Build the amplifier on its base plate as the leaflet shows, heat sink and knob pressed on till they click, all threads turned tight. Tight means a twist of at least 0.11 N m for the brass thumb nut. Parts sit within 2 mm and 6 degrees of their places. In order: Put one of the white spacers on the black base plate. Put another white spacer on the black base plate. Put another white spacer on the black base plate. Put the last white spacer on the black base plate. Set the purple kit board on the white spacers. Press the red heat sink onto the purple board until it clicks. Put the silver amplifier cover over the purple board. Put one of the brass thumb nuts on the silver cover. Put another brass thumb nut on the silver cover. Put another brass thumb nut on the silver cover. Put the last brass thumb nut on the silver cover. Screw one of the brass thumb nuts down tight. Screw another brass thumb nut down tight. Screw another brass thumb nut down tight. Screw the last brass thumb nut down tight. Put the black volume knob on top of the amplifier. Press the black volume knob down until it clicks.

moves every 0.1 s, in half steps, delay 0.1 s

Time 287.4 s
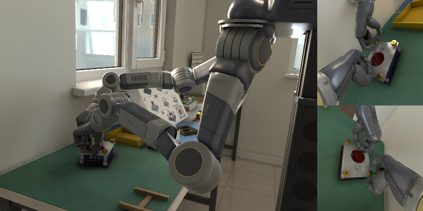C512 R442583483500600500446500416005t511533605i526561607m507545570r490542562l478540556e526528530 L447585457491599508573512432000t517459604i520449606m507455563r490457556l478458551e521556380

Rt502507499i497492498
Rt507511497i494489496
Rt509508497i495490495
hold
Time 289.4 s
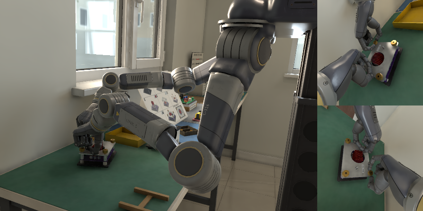C512 R442583483500600500446500416003t508534605i529560608m507545570r490542562l478540556e526528530 L447585457491599508573512432000t517459604i520449606m507455563r490457556l478458551e521556380

Rt506510497i495490496
Rt508511496i494489495
Rt508507498i495491496
Rt507507497i494492495
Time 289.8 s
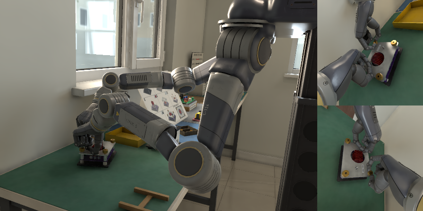C512 R442583483500600500445500416000t511538606i527556607m507545570r490542562l478540556e526528530 L447585457491599508573512432000t517459604i520449606m507455563r490457556l478458551e521556380

Rt507507496
Rt508508495
hold
Rt507510494i497491494
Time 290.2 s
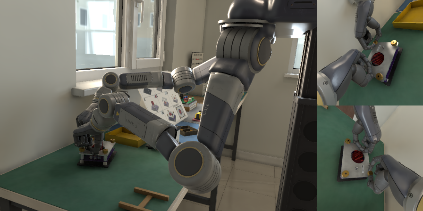C512 R442583483500600500446500416001t514535606i523558608m507545570r490542562l478540556e526528530 L447585457491599508573512432000t517459604i520449606m507455563r490457556l478458551e521556380

Rt507510494
hold
Rt505511494i501490495
Rt501499500i500501500
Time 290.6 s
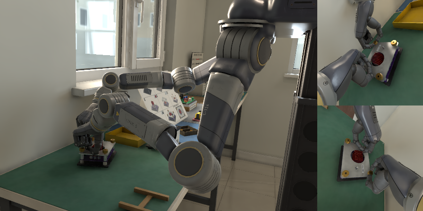C512 R442583483500600500446500416002t518534606i518559608m507545570r490542562l478540556e526528530 L447585457491599508573512432000t517459604i520449606m507455563r490457556l478458551e521556380

Rt501498500i499504500
Rt501498499
Rt497499499i503502499
Rt492500500i507500500
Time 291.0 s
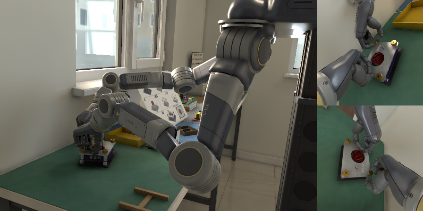C512 R442583483500600500446500416007t518532605i518563608m507545570r490542562l478540556e526528530 L447585457491599508573512432000t517459604i520449606m507455563r490457556l478458551e521556380

Rt489501500i510497500
Rt491502500i508496500
Rt497504500i502494499
Rt504508498i497491497
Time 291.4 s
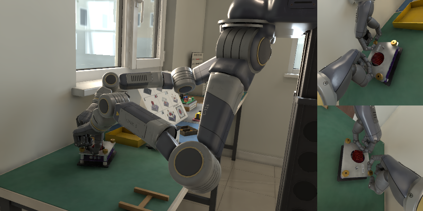C512 R442583483500600500446500416004t507534605i529560608m507545570r491542562l478540556e526528530 L447585457491599508573512432000t517459604i520449606m507455563r490457556l478458551e521556380

Rt508512496i494489495
Rt508508497
Ri494492495
Rt507507497
